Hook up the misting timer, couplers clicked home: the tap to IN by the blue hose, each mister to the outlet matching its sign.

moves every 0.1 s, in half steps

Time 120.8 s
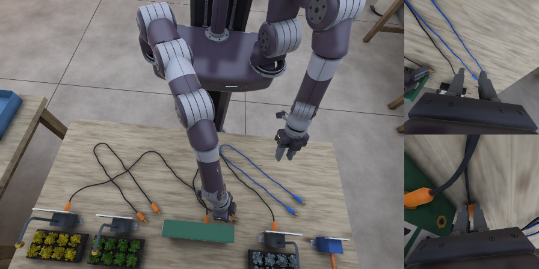C563 R537725269532591475529516595014e501617323 L586690318503594466599500510034e574570361

hold
hold
R501486520
R500472536
R493462545500508500500
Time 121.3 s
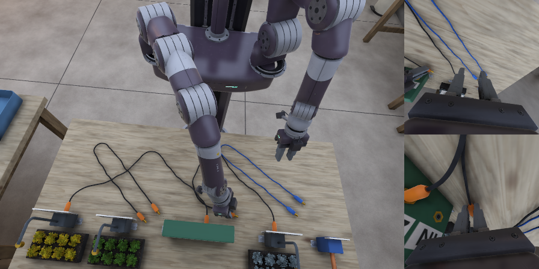C563 R537721273532591474529516594014e502612323 L586690318503594466599500510034e574570361

R479456545502518498500
R456452539504534498500
R436450530506550498500
R421452525508562496500
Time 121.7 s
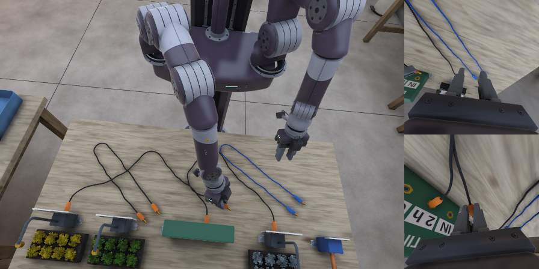C563 R527711280526591468555513582014e499599329 L586690318503594466599501510034e574570361

R413456519508568494500
R411470512508570494500
R408488502508570494500
R407506492506570494500
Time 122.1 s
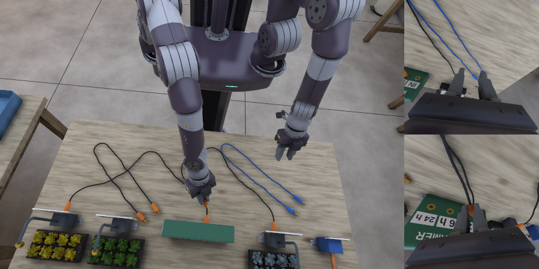C563 R509706281513592463589506545014e491593336 L586689318503594466599501510034e574570361

R409518486504570494500
R417524483502564494500
R425526483500556494500
R441522486498546494500
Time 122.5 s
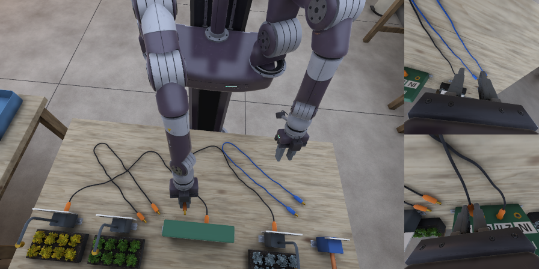C563 R492712278500592462600501503014e484599337 L586689318503594466599500510034e574570361

R457518489498532496500
R476508494498518498500
R492502499
hold
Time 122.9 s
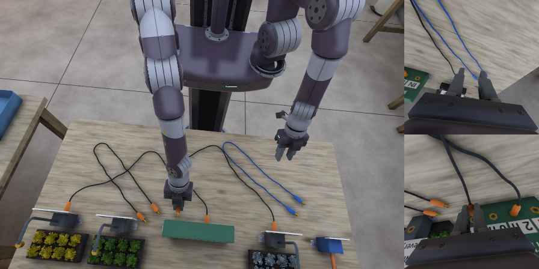C563 R488714276497592461600500492014e482603338 L586689318503594466599500510034e574570361

hold
R495498490
R493498480502498500500
R493500480
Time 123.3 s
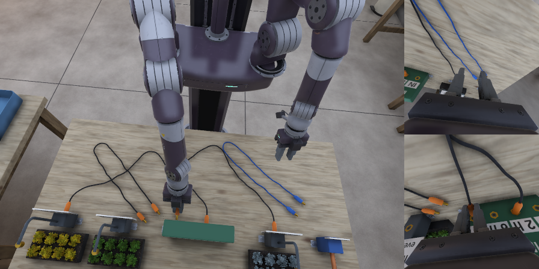C563 R487714273497592462600500493013e481603335 L586689318503594466599500510034e574570361

R495502484500500500500
R497500486
R499498486
hold
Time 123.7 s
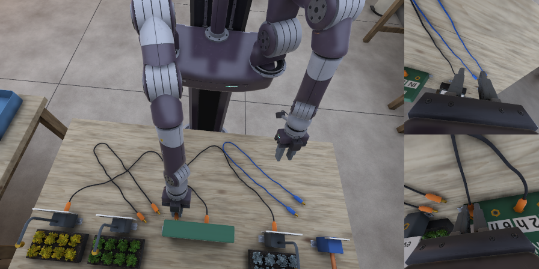C563 R487714270497592462600500492014e481604332 L586689318503594466599500510034e574570361

R500498496
hold
hold
R499498484 L500498502
R498496472
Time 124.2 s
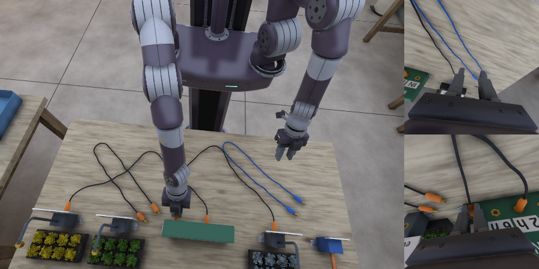C563 R487714270497592462600500492014e481604331 L586689318503594466599500510034e574570361

R496496466
R496496462e501504476
R498496462e499506484
Re500508496
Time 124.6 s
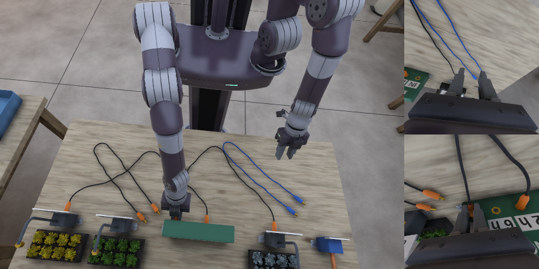C563 R487714268497593464600501492014e481603326 L586689319503594466599501510034e574570361

hold
hold
R498496468
R498496466
R496496464
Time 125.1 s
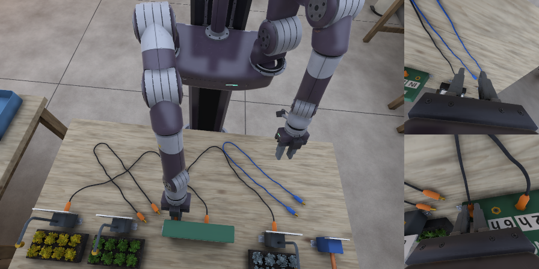C563 R487714268497593465600501492014e482603325 L586689319503594466599501510034e574570361

R498496466
R499498480
R500498494
R500498502
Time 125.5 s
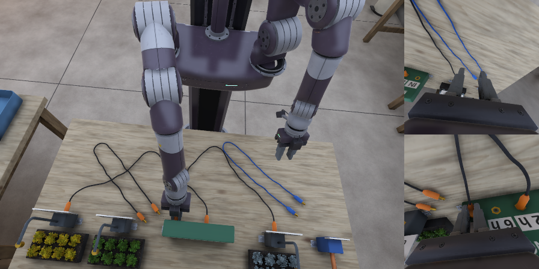C563 R487714268497593463600500492014e481603327 L586689318503594466599500510034e574570361

R500498506
hold
R500498502498500500520
hold
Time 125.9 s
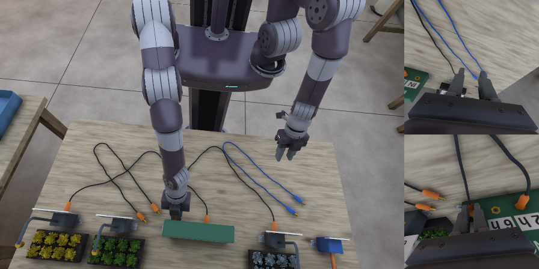C563 R487714268497592461600500492016e481604329 L586689318503594466599500510034e574570361

hold
hold
hold
hold
R499480510
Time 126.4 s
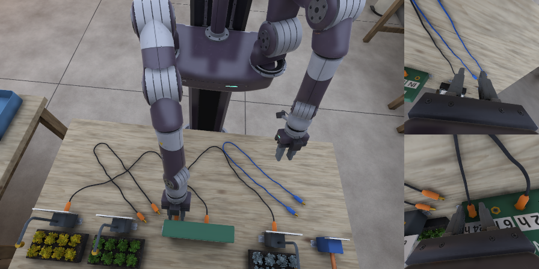C563 R487714268497592461600500492034e481604330 L586689318503594466599500510034e574570361

R497462518500498500500
R480454525498490502500
R458456529496478506500
R428470529495464508500
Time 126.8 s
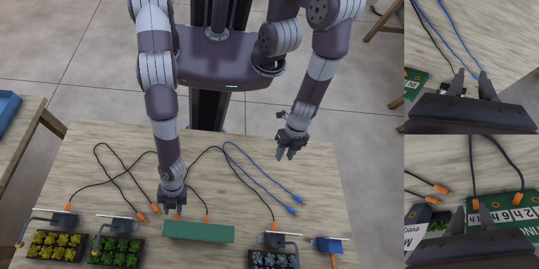C563 R483706272498591460600502500034e478595334 L586689318503594466599501510034e574570361

R403490526491452511500
R393510527489446511500
R397520526487446509500
R411524524488452507500
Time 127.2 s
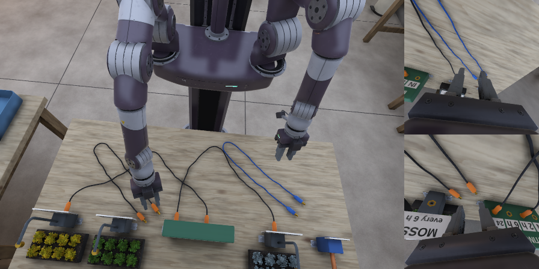C563 R462707277509588454592510537034e461596339 L586689318503594466599500510034e574570361

R427526521490458507500e434532510
R445522515490468505500e449530511
R461516512494478502500e464526508 Le500500498
R478506505496490502500e480512503
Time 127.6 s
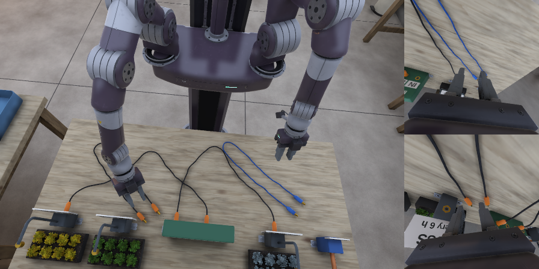C563 R450711280519585452580515558034e450602341 L586689318503594466599500510034e574570361

Re494504500
hold
R502498502500500500500
hold
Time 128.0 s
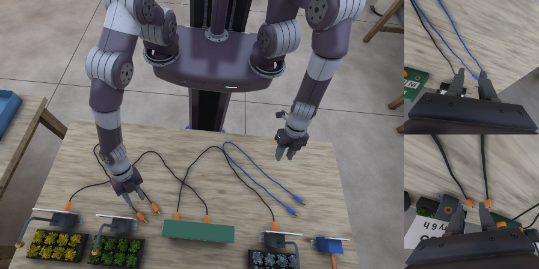C563 R449712281519585451579516559034e449602341 L586689318503594466599500510034e574570361

hold
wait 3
R502498500
hold
hold
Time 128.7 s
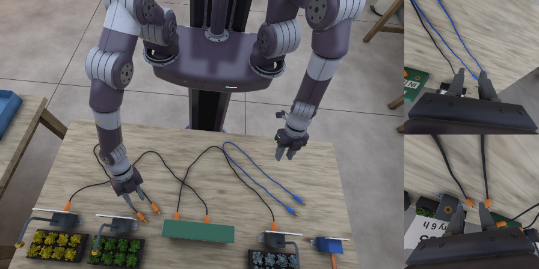C563 R449712280520585451579516559034e449602341 L586689318503594466599500510034e574570361

hold
R503508488500506500495
R506520472500512500500
R510528461500514500500
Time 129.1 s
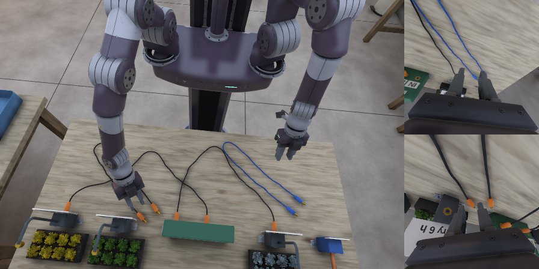C563 R450715276517585451582515555029e450605339 L586689318503594466599500510034e574570361

R509528459498514500500
R508528467498512500500
R505524480498508500500
R503524488
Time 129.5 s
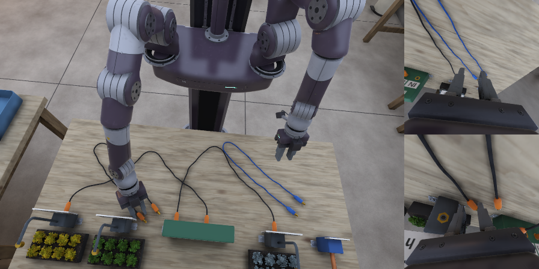C563 R451721270513585449586516549029e453612335 L586689318503594466599500510034e574570361

R501524492
R502514496
hold
R500500500500500500471
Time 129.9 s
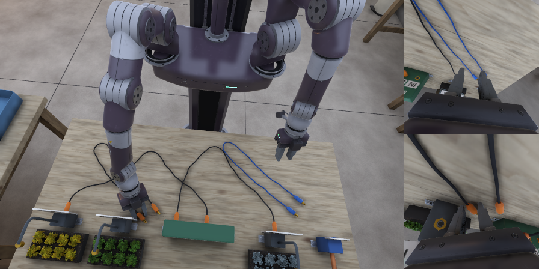C563 R452724269513585449586516548029e453616335 L586689318503594466599500510034e574570361

hold
hold
hold
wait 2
R501490516
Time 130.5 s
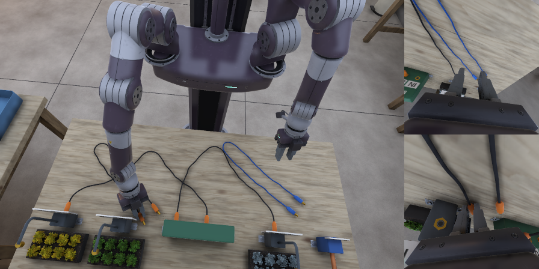C563 R452724269513585449586516549014e453616334 L586689318503594466599500510034e574570361

R502478532
R501468542500504500500
R495464548502508498500
R477458550502518496500
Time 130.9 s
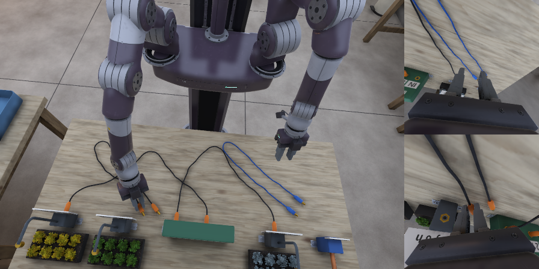C563 R451717278512585449588515545014e453609340 L586689318503594466599500510034e574570361

R459456549503532492500
R441458544505544488500
R426464537505550486500
R423480523503548488500
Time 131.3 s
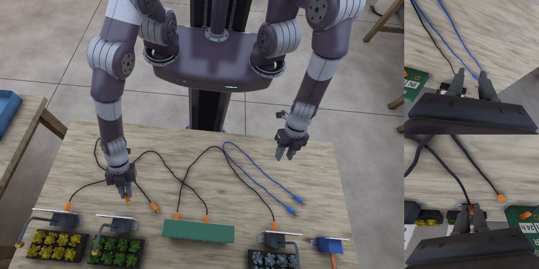C563 R438709286503586449599506515014e450600347 L586689318503594466599500510034e574570361

R426494507501542490500
R440502496500534492500
R456504495500524494500
R476502497500514498500
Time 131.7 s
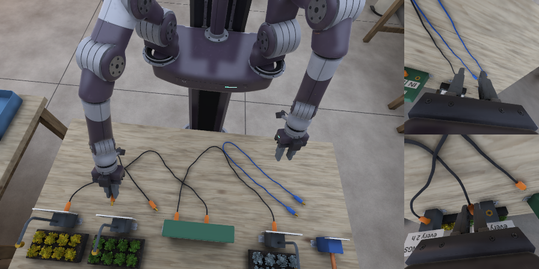C563 R426710285497586449600500493014e444600346 L586689318503594466599500510034e574570361

hold
hold
hold
R518502495
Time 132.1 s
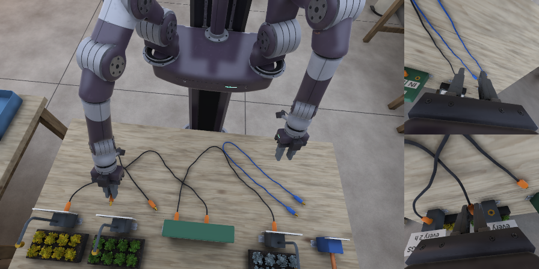C563 R426710285495586449600500492014e444600346 L586689318503594466599500510034e574570361

R535506488498500500500
R547506483496502500500
R553506483
R549506487496500498500
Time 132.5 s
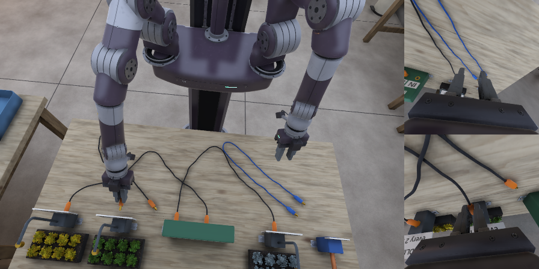C563 R436712281495585448600501491014e451603346 L586689318503594466599500510034e574570361

R539504490496500498500
R524502495
hold
hold
hold
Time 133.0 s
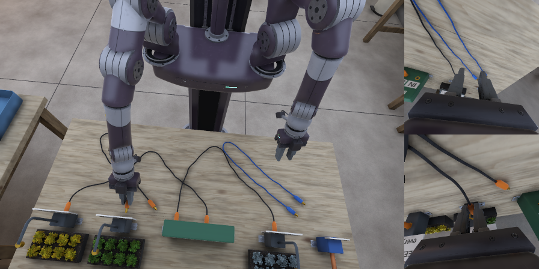C563 R440713280495584447600500491014e454606347 L586689318503594466599500510034e574570361

R492500493
R485502485502502502500
R489502485
R495502486
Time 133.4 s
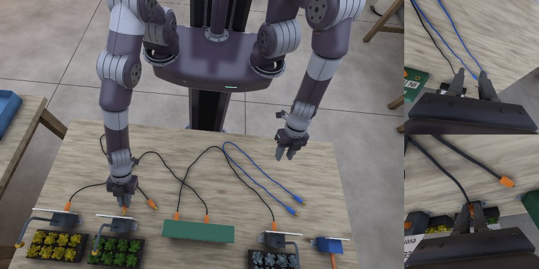C563 R438713277494585448599501490014e453606344 L586689318503594466599500510034e574570361

R497500486
R499498486
hold
hold
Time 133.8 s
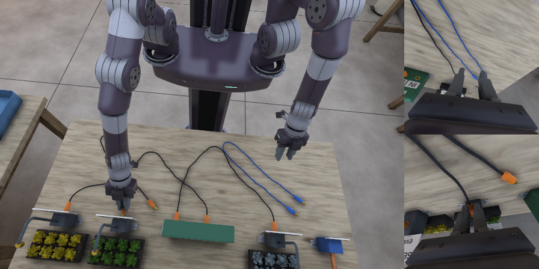C563 R438714275494585448599501490014e453607342 L586689318503594466599500510034e574570361

hold
R499496484
R498496472
R496496464
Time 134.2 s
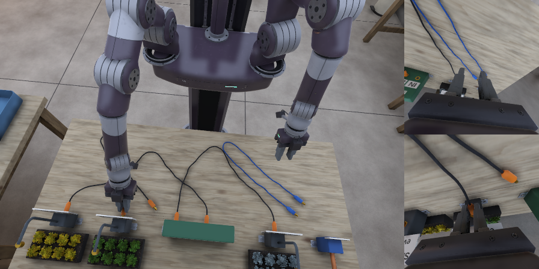C563 R438714273494586449599501490014e452606339 L586689318503594466599500510034e574570361

R494494460
R493494458
R493496460
hold
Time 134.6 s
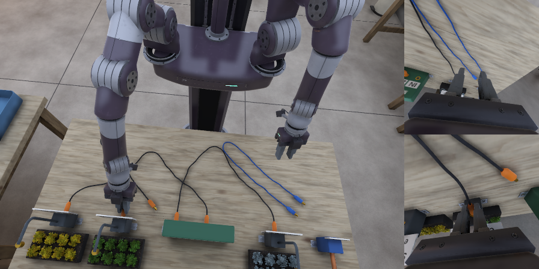C563 R438714272494587450599501490014e451606336 L586689319503594466599501510034e574570361

hold
R494496466
R494496464
R494496464
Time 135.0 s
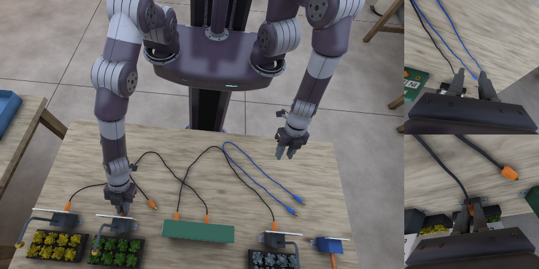C563 R438714271494587451599501490014e451606335 L586689319503594466599501510034e574570361

hold
hold
R494496462
R494496460
hold
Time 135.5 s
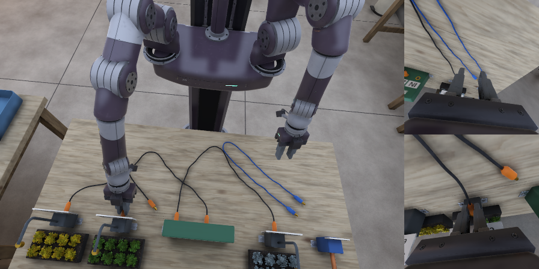C563 R438714271494587451599501490014e451605334 L586689319503594466599501510034e574570361

R494496462
R495498478
R496498496
R496498504
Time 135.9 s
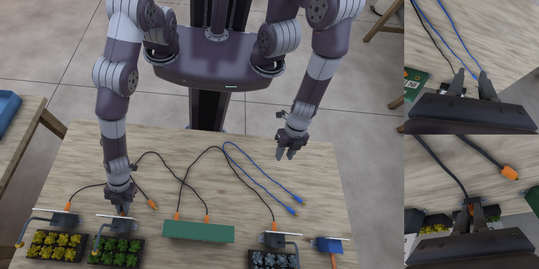C563 R438714271494586448600501490014e452606337 L586689318503594466599500511034e574570361

R498498508
R498498506
R498498502498500500520
hold
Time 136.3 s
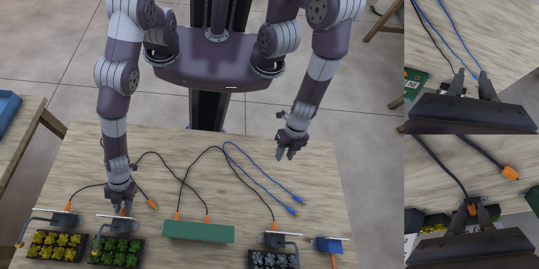C563 R438714272494585447600501490034e452607339 L586689318503594466599500510034e574570361

hold
hold
hold
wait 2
R501480512
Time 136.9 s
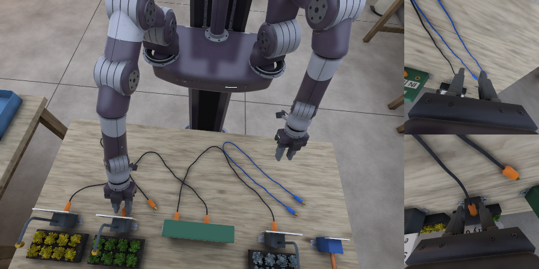C563 R438714272494585447600501490034e452607340 L586689318503594466599500510034e574570361

R505460520502496500500
R520452529504478500500e494440504
R538456534508458500500
R554480535512438501500
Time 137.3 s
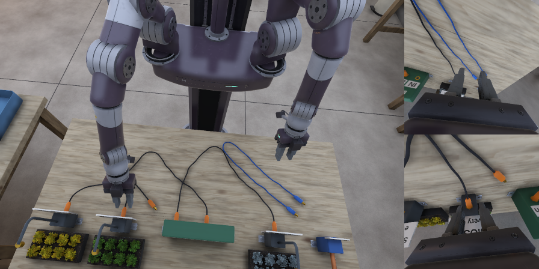C563 R442705277502586449600501505034e451596340 L586689318503594466599500510034e574570361

R560508534516426503500
R556524531516426503500
R546528527512434503500
R536524524508448503500
